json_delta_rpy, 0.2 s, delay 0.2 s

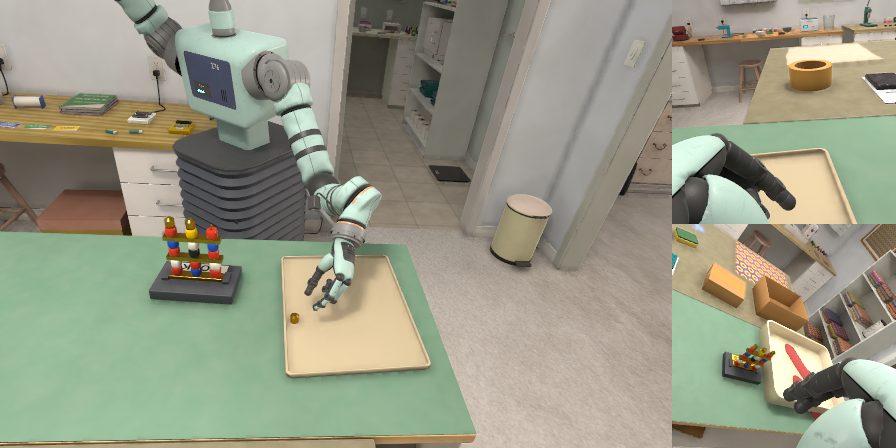R 406 4 474, 0 0 -100, 100 0 0, 81, tips 13 -10 103, 18 89 104, 3 90 105. L 447 643 50, 55 -33 -76, -51 -86 0, 15, tips 12 -20 105, 13 -59 106, 5 -37 62. Base. Camera 882 935 536, -73 -44 -53, -56 82 9

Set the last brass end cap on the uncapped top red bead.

{"left": {"position": {"x": 7.8, "y": -4.5, "z": -6.7}, "grip": 0.20}}
